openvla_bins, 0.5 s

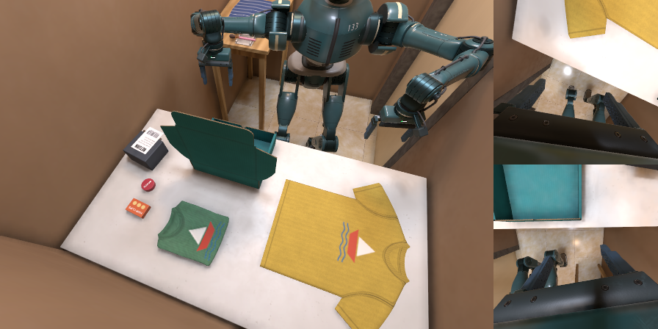R -111 -321 904, 2 62 78, -99 -9 10, 90. L 468 -95 789, 4 49 87, -99 -9 10, 110. Base. Camera 832, -4 -49 -87

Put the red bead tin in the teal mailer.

128 128 128 128 128 128 209 128 128 128 128 128 128 255 149 121 124
